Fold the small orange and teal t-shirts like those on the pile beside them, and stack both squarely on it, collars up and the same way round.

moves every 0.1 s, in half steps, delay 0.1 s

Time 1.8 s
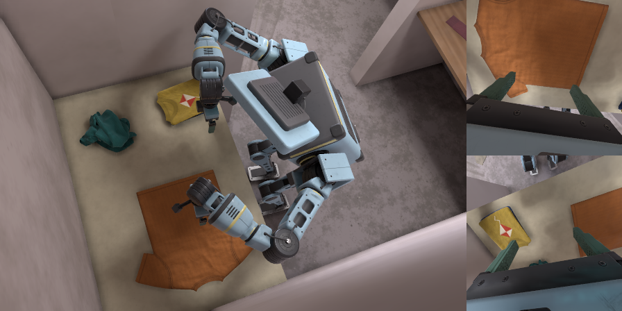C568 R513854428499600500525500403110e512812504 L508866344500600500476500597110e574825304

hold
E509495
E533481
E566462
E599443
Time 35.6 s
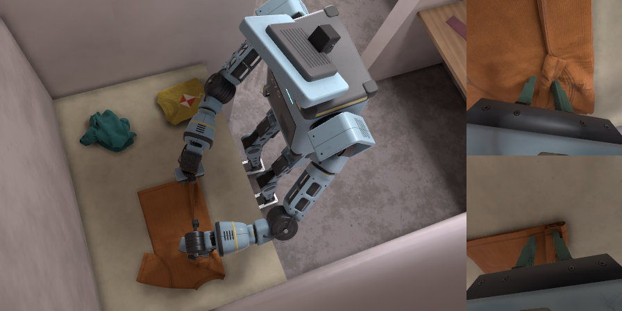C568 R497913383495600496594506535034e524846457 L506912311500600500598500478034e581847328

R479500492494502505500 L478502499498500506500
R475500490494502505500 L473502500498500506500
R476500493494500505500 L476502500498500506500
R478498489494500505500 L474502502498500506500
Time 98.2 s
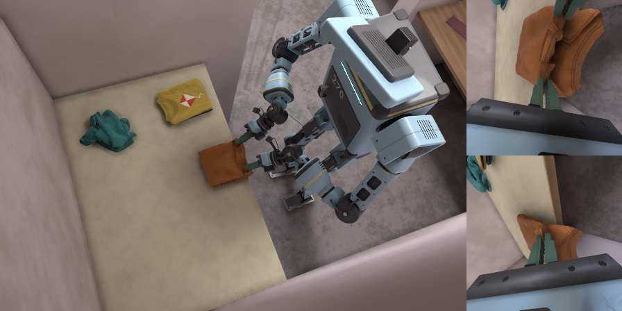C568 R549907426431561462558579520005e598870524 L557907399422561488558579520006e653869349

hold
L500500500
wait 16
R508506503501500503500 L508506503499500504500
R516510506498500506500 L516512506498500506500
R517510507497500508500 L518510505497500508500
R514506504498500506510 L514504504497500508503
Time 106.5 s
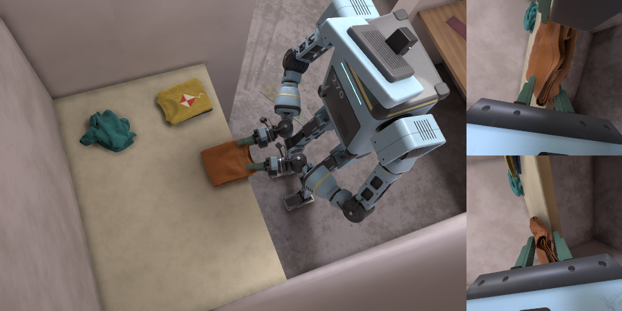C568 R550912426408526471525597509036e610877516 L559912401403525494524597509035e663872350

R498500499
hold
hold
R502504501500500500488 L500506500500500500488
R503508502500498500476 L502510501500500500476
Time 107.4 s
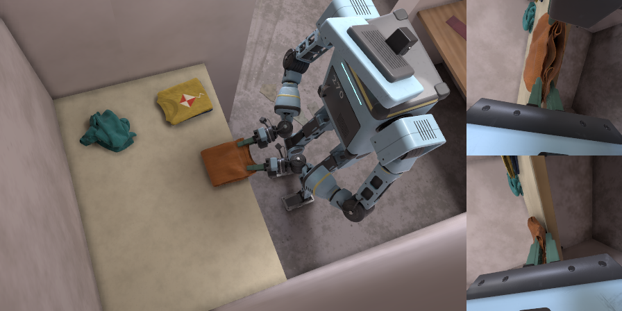C568 R550914426408526470524597509008e611877516 L560914401403525495524597509007e663873351

R502506501
L502504501
R502502501500500500500
hold
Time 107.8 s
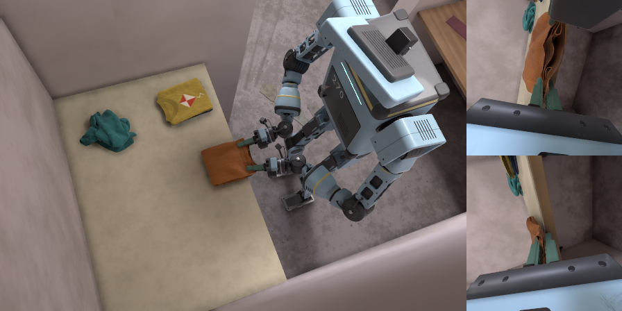C568 R551915426408525470524597509008e611877516 L560915401403524494524597509007e663873352

hold
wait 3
R492490497501500496500 L494492498501500496500
R483478493503500492500 L484478494503500492500
R477468492503500492500 L478468493503502492500
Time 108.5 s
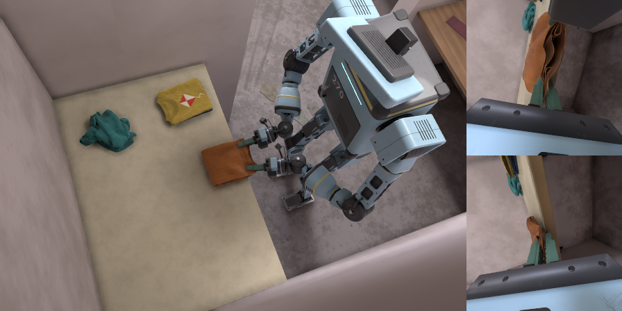C568 R550913426408527470525596509008e610877516 L559913401404526494526596509007e662872351

R475464491503500492500 L475464491503502492500
R471458490504502491500 L472460488504500491500e473480475
R467454488507502490500 L468454486507502490500
R464448486507502490500 L463448487507504490500
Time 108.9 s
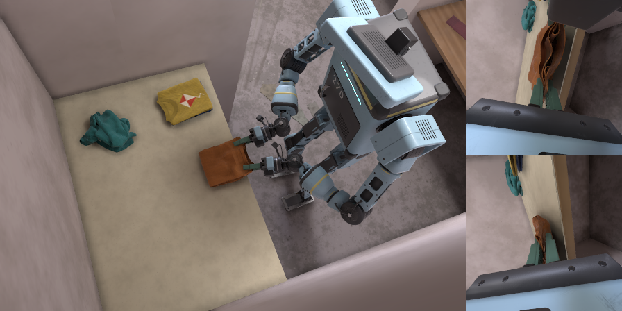C568 R544905424410534472532594512008e605875514 L553905399406533496532594512007e657868346

R462444485508504488500 L461444486505504489500
R458438484508504488500e458482472 L459440485506502487500
R459436482505504489500e455480470 L459438485508502488500
R462440485505504489500 L462440485508504488500
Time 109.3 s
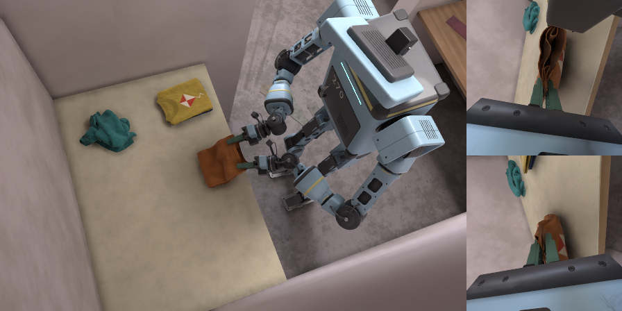C568 R536894421412542476539591516008e599873510 L546894396408540500539591515007e650863341

R467442488508502488500 L468444486508504488500
R475444491507502490500 L477446492507502490500
R483452496507502490500 L485452497507502490500
R488458499508500491500 L494456501508500491500
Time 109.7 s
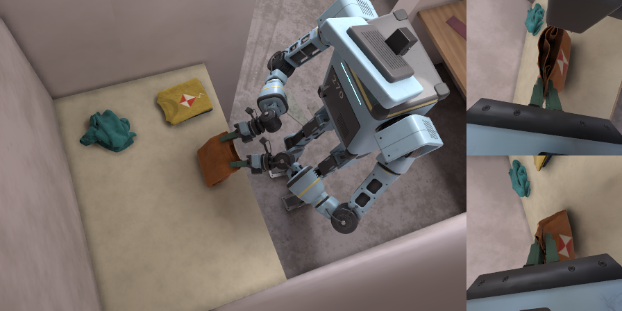C568 R529880418416551480548586519008e590868502 L539880393412548505548586519007e641853335

R491460503510496492500 L498460506510496492500e480480494
R493462510512494493500 L499464512510492492500e477486502
R492462516511494495500 L498464518510492492500
R491466521509494494500 L496466524511494495500
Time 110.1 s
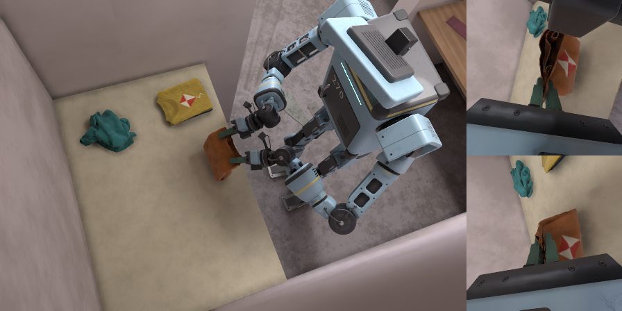C568 R527871420420557482552581527008e585864501 L538872395415552505552581527007e636850335

R492466523509492494500 L494464530511494495500
R491466528511492495500 L497468534512492493500
R490470534512494493500 L498470539509492494500
R488472536512494493500 L499470545509492494500
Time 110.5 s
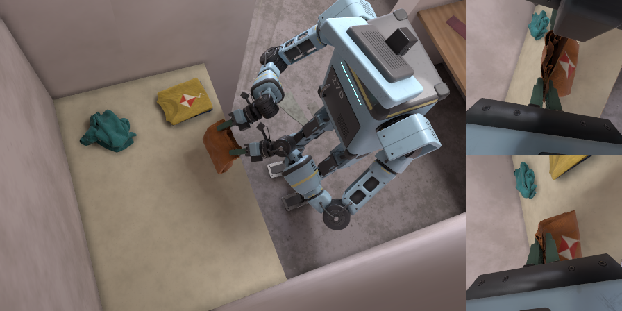C568 R525864425423562482553577536008e580860505 L537864402417556505554576536007e630850341

R489472538511494495500 L500472548511492495500
R488476543509494494500 L502476552511494495500
R488478547510492492500 L504478555512494493500
R487480549512492493500 L506480559512494493500
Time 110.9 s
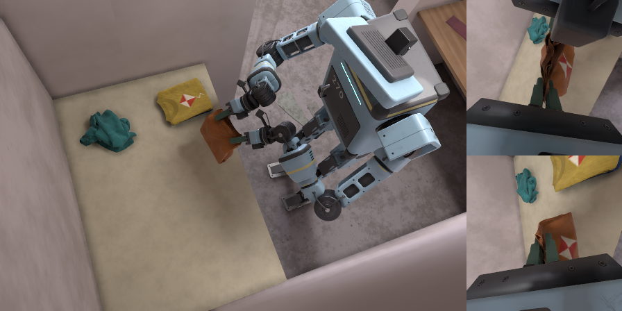C568 R523859433427566483555572543008e577857509 L537859411419558505554572543007e624851348

R489484545511494495500 L507484558509494494500
R494490527 L506492535505496496500
R498496511 L502496511503498499500
hold
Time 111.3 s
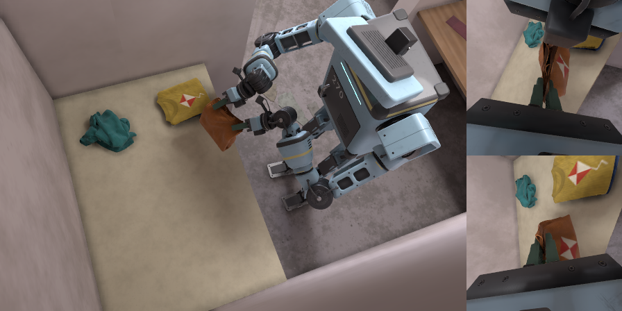C568 R520855442430569484555567550008e575854516 L539856422421561506556567550007e619851357

hold
L500500500
hold
hold
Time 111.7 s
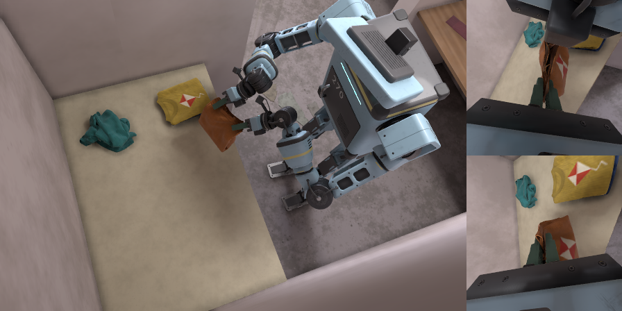C568 R520855442430569484555567550008e575854516 L539855422421561506555567550007e619852357

hold
hold
hold
hold
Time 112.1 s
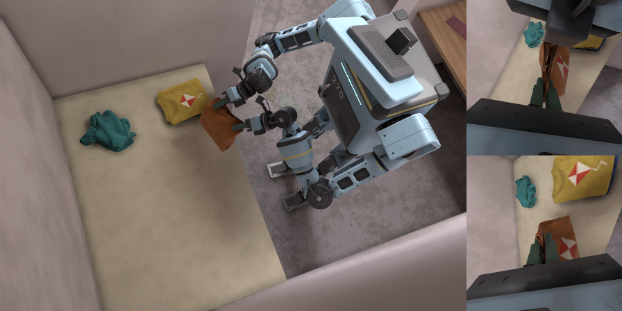C568 R520855442430569484555567550008e575854516 L539856422421561506555567550007e619852357

hold
hold
hold
hold
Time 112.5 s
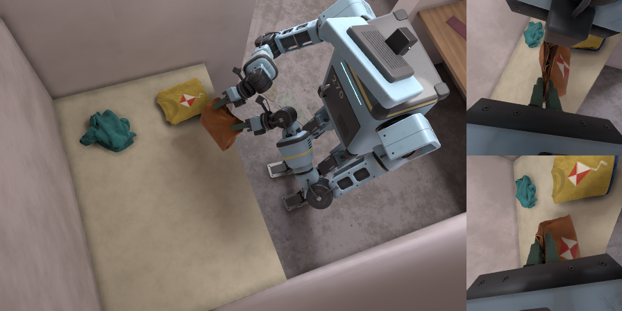C568 R520855442430569484555567550008e575854516 L539856422421561506555567550007e619852357

hold
hold
hold
hold
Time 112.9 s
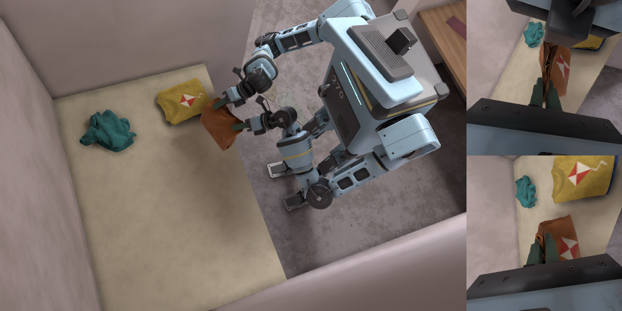C568 R520855442430569484555567550008e575854516 L539856422421561506555567550007e619852357

hold
hold
hold
hold
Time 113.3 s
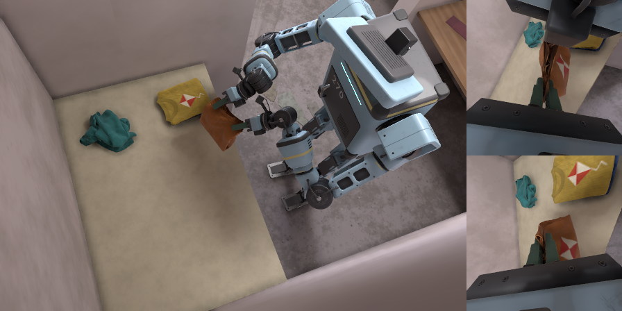C568 R520855442430569484555567550008e575854516 L539856422421561506555567550007e619852357

Re505504496
R498500499e520522480
Re533538464
Re539542459
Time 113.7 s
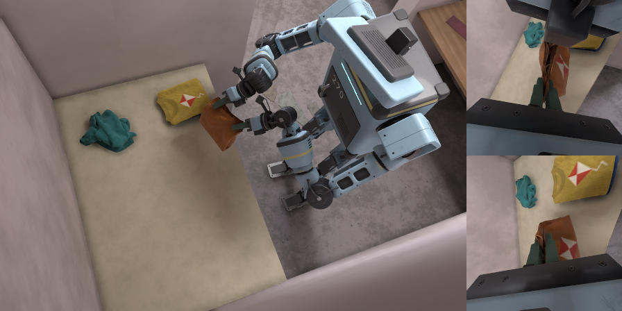C568 R520855442430570484555567550008e579859512 L539855422421561506555567550007e619851357

Re542540456
Re541534453
Re530524465
R500500500502500501500
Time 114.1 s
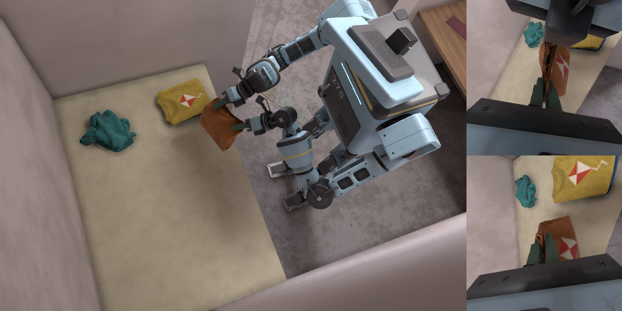C568 R520855442430570484555567550008e586865505 L539856422421561506555567550007e619851357

hold
hold
hold
hold
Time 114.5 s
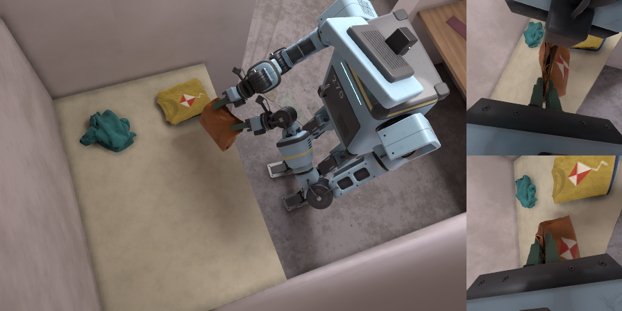C568 R520855442430570484555567550008e587866503 L539856422421561506555567550007e619851357

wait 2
Re505504496
Re519512479
Re532518463
Re536518457
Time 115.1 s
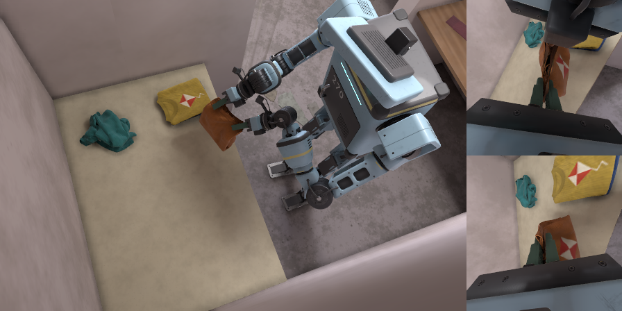C568 R520855442430570484555567550008e591868498 L539856422421561506555567550007e619851357

Re537516455
Re529510464
hold
hold
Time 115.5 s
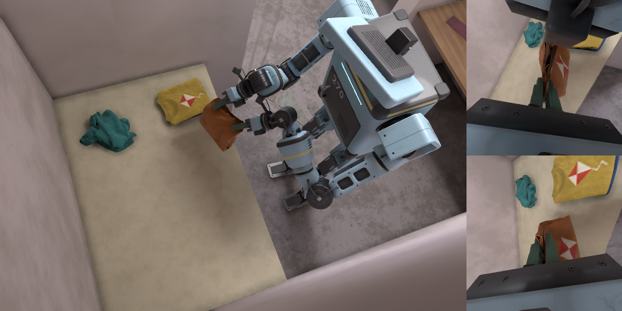C568 R520855442430570484555567550008e596870491 L539855422421561506555567550007e619851357

hold
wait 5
B500499499
B502495493
B504487483
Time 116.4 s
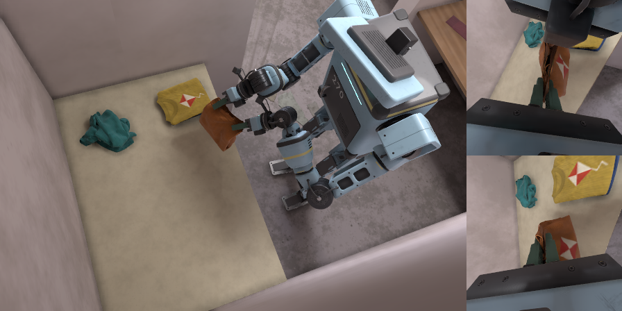C568 R520855442430570485555567550008e596870492 L539856422421561506555567550007e619851357

B506480472
B508474464
R497502505 B509470460
B509468458
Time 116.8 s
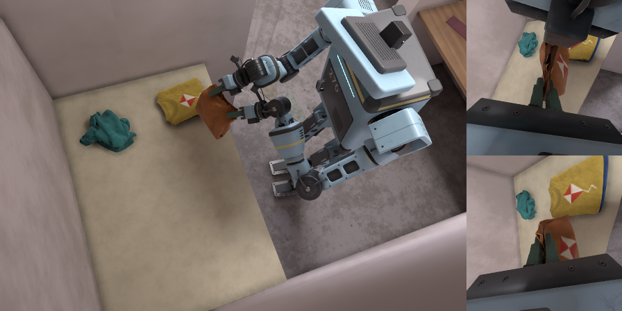C568 R515855463429570491560567545008e595870508 L531856441422561513560567545007e603851372

B509469459
B508472462
B507477469
B505484478
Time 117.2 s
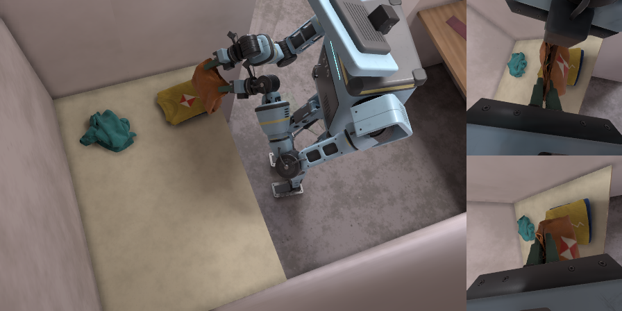C568 R510856489428570499564567538008e595870522 L524856466424561521564567538007e590851386

B503492489
hold
hold
hold
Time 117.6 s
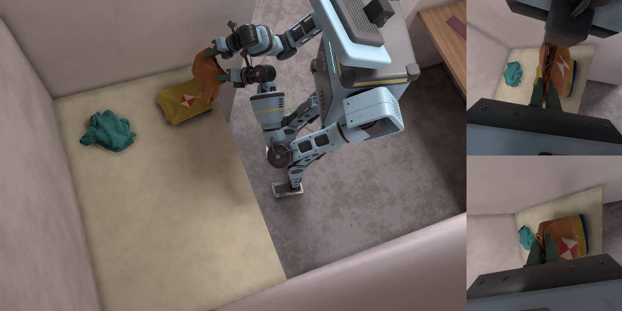C568 R509856499428570502566567536008e595870529 L522856475425561524566567535007e585851393

hold
hold
hold
hold
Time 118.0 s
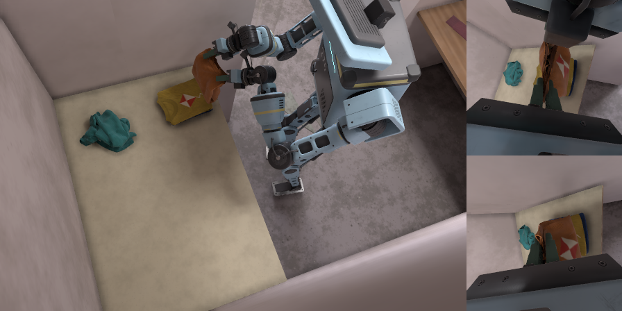C568 R509856499428570502566567536008e595870529 L522856475425561525566567536007e585851393

hold
hold
hold
hold
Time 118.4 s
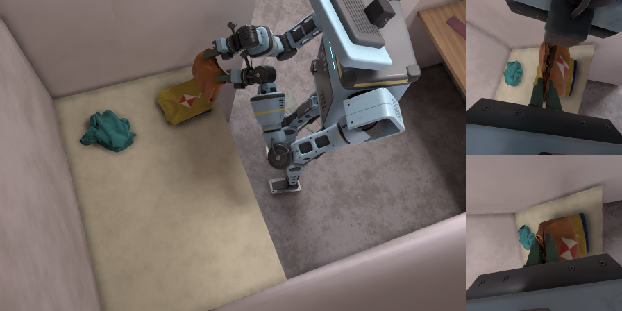C568 R509855499428570502566567536008e595870529 L522856475425561525566567536007e585851393

hold
hold
hold
hold
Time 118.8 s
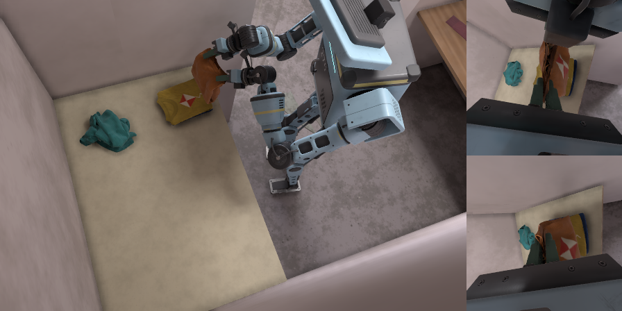C568 R509855499428570502566567536008e595870529 L522856475425561525566567536007e585851393

hold
R500502500 L500502500
R500516500501500498500 L500516500501500498500
R500530500501500496500 L500530500501500496500
R500536500503500497500 L500536500501500496500
R500532500503500497500 L500532500503500497500
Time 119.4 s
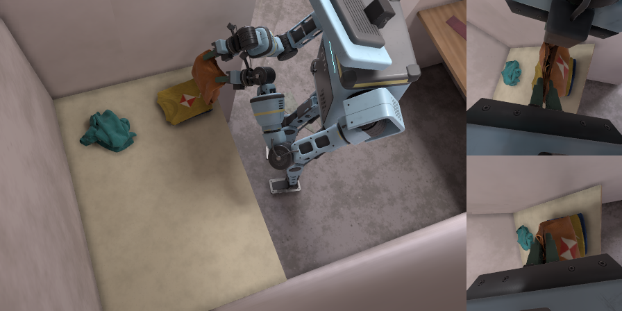C568 R509860499429571502567565536008e597871530 L522860475426562525567565536007e587853392

R500530500501500496500 L500530500504500495500
R500528500501500496500 L500528500
R498526499502502494500 L498524499501500496500
R496520499502502494500 L498520499502500494500
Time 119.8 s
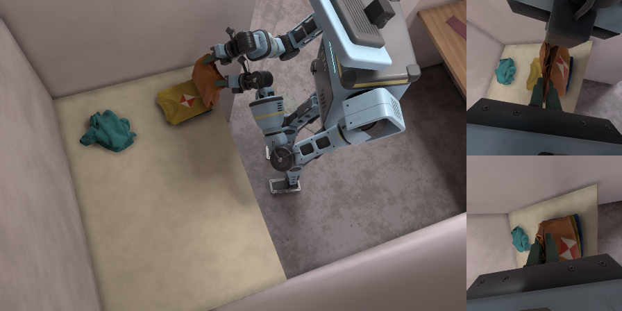C568 R509866499431573503568563537008e599872530 L522866475427564526568563537007e589855392

R492516497502500494500 L493518495502500494500
R489516494502498494500 L487516493502500494500
R480514491502498494500 L480512491502500494500
R474512489502500494500 L475512487502500494500
